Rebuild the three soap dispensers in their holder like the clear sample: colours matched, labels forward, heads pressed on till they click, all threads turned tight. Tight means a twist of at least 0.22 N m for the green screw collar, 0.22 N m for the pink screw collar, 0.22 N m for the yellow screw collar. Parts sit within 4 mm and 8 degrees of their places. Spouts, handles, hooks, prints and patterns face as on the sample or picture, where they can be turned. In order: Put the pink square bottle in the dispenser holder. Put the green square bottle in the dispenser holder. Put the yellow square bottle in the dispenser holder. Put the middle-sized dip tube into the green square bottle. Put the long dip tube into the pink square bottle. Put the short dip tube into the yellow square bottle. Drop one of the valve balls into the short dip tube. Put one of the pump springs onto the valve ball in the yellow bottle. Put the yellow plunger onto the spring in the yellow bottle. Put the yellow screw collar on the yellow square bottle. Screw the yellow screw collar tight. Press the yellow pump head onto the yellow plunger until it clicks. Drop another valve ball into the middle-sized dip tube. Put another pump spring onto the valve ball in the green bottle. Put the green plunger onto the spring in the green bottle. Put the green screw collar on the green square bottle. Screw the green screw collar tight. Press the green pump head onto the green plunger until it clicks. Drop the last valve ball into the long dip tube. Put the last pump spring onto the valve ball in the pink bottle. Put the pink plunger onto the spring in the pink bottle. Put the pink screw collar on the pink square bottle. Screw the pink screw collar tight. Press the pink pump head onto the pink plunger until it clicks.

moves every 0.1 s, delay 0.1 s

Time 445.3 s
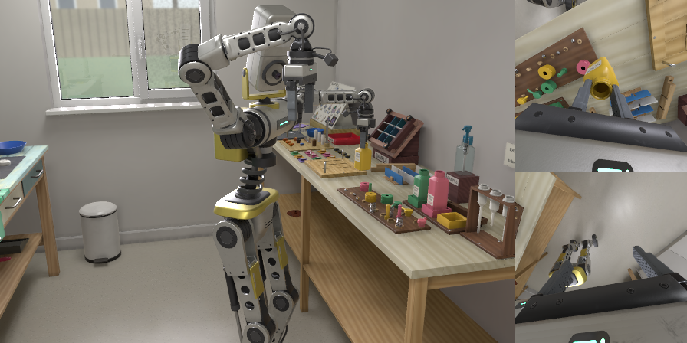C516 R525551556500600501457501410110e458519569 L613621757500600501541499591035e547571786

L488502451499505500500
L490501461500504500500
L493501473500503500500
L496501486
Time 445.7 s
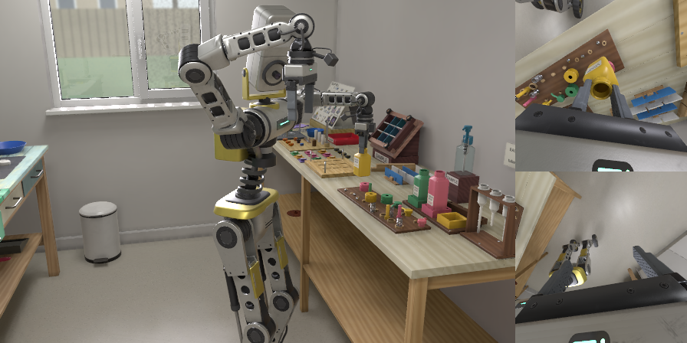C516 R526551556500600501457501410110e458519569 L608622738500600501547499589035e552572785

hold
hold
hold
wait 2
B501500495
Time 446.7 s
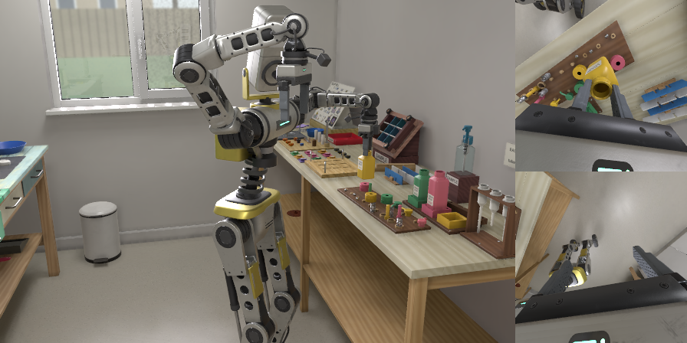C516 R520551554500600501452501412110e455519571 L612622729500600500552500585035e559572781

L501500499 B507500445
B508499438
R499500500 L500499499 B508499431
B509499426
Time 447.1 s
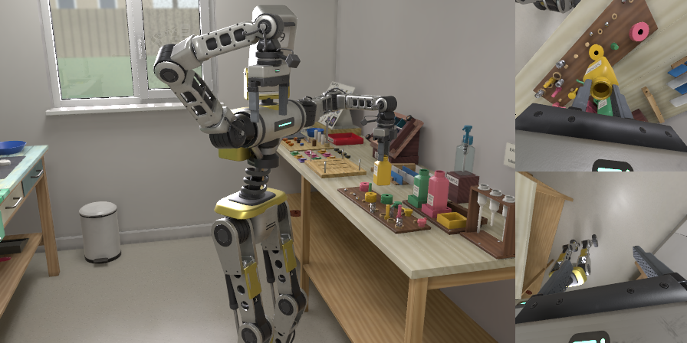C516 R503551550501600501437501422110e442519577 L623622707500600500566500575035e579572768

B509500423
B510500422
B510499421
B510499422
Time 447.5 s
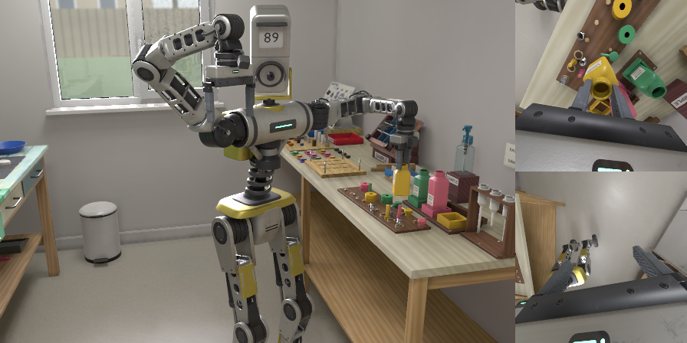C516 R478551550501600501421501439110e426519590 L632622674500600500582500558035e603572744

B509499425
B508499430
B508499435
B507500442
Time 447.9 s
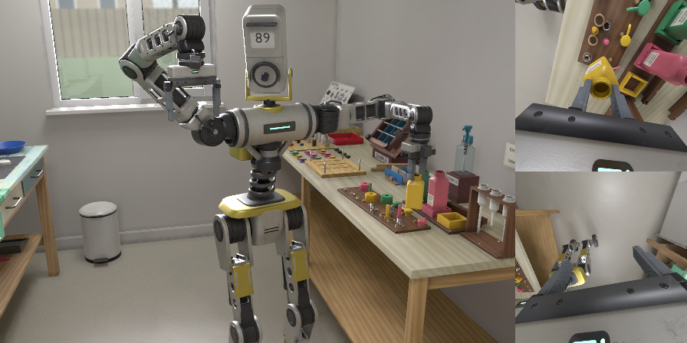C516 R455551554501600500409501458110e413519605 L633622641500600500592500538035e621572715

L500500500 B506500450
B505500460
R501500500 B504500470
L500500501 B502500480
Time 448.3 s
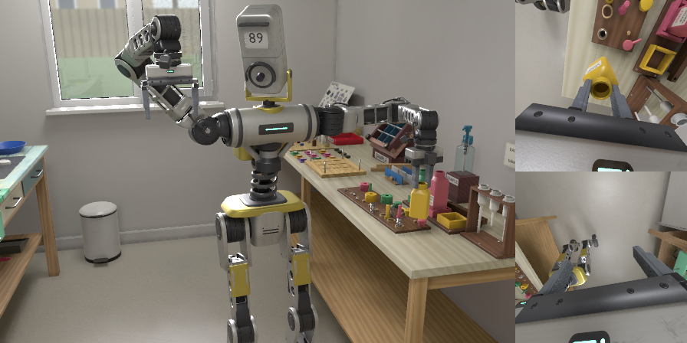C516 R442551560501600500404501471110e407519617 L630622621500600500597500525035e629572694

B501500491
L500499502 B505500498
B515500501
B528500501
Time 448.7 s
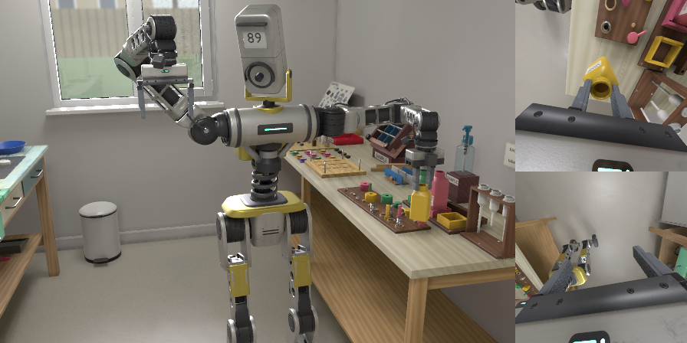C516 R440551560501600500404501473110e406519620 L630622617501600500597500522035e631572689

L501501497 B541500500
R501501497 B551500500
B557500501
B562500501
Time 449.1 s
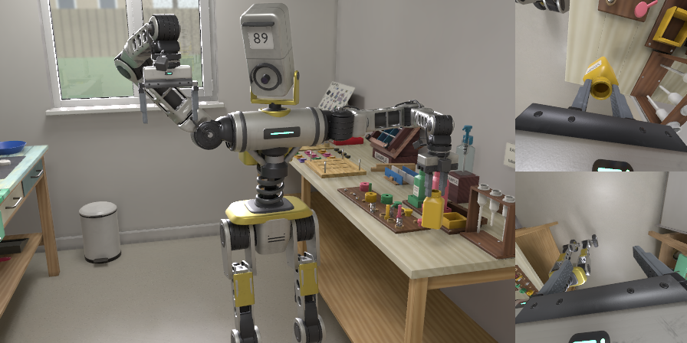C516 R445551542501600500404501473110e410519604 L635622599500600500597500523035e635572673

B564500501
B563500501
B560500501
B554500501
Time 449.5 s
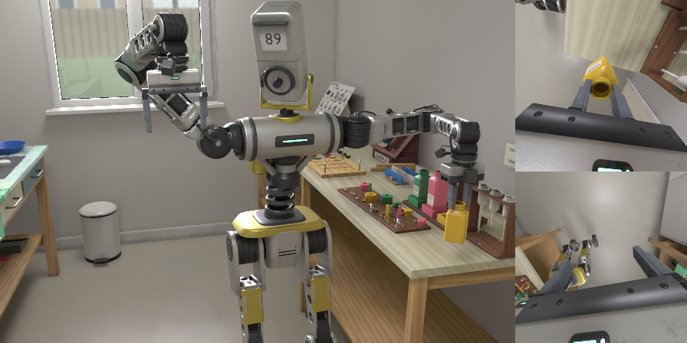C516 R453551515501600500404501473110e418519577 L642622572500600500597500523035e642572648

B545500500
B535500500
B523500500
B510500501
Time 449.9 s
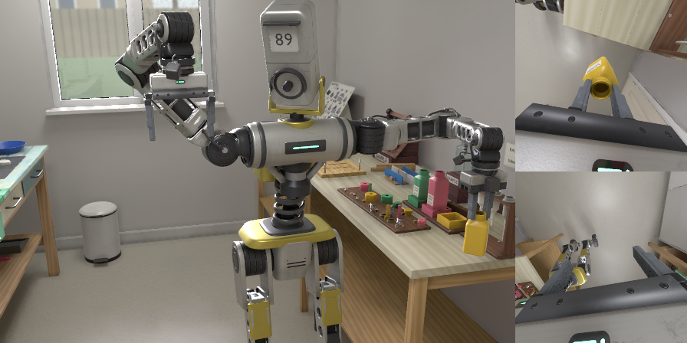C516 R458551497501600500404501473110e423519557 L648622554500600500597500523035e648572628

B502500504
B500500513
B502500524
B505500535
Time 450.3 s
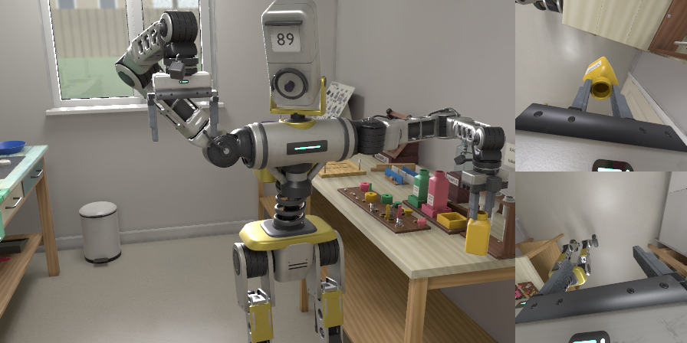C516 R461551494501600500405501470110e425519553 L649622557501600500597499526035e648572627

R501500499 L501500500 B507500544
B507500553
R501500500 L500500501 B508501561
B509501567
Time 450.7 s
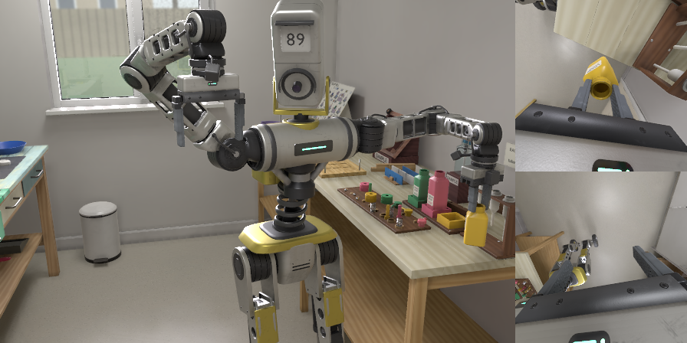C516 R477551484501600500410501457110e431519539 L654622572500600500592500539035e643572641

L500500501 B509501572
B509500576
R500500500 B510500579
B510501580
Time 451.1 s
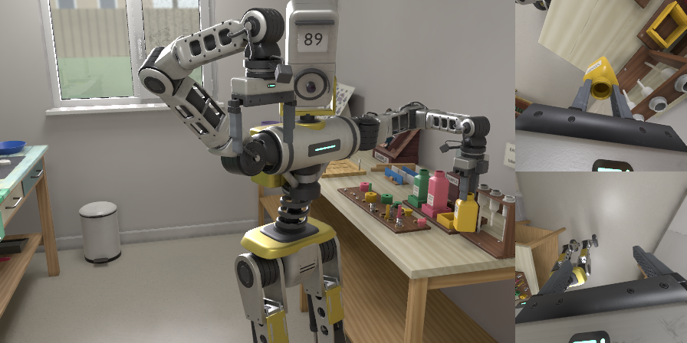C516 R504551473501600501421501438110e447518517 L656622598500600500581500558035e631572662

B509501579
B509501576
B509501572
B508500566
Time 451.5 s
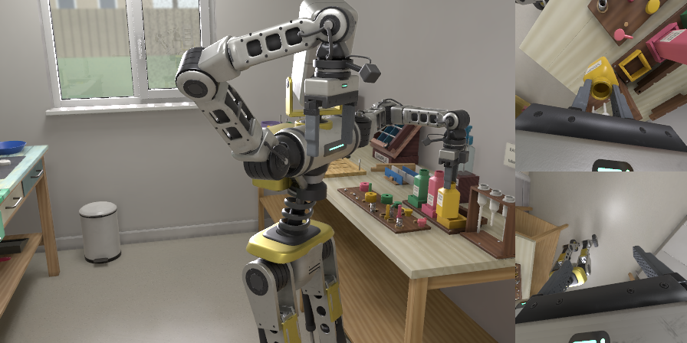C516 R534551468500600501438501421110e469518497 L653622626500600500565500576035e613572682

B507500560
B507500552
R499500500 L500499500 B506500543
R499500500 B504500533
